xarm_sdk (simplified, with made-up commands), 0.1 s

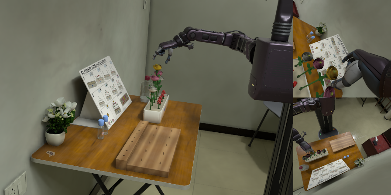R 508 -368 298, 35 -6 -94, 86 43 29, 42, tips 13 2 105, 13 77 105, 5 37 62, -8 33 55, -18 33 50. Base. Camera 419 1238 616, 9 -95 -31, -99 -11 7
arm.set_servo_cartesian([507.9, -367.7, 297.7, 162.7, 11.6, 112.9])
arm.set_gripper_position(442)
arm.move_thumb(12.7, 2.0, 104.6)
arm.move_index(13.0, 76.6, 105.2)
arm.move_middle(4.7, 36.5, 62.3)
arm.move_ring(-8.3, 33.5, 55.1)
arm.move_little(-18.1, 33.3, 50.0)
base.move(0.0, 0.0, 0.0)

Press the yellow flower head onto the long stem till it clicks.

arm.set_servo_cartesian([508.0, -367.7, 297.3, 162.8, 11.5, 113.0])
arm.set_gripper_position(440)
arm.move_thumb(12.7, 1.5, 104.7)
arm.move_index(13.1, 76.8, 105.2)
arm.move_middle(4.7, 36.5, 62.4)
arm.move_ring(-8.3, 33.4, 55.1)
arm.move_little(-17.9, 33.4, 49.3)
base.move(0.1, -0.2, 0.0)
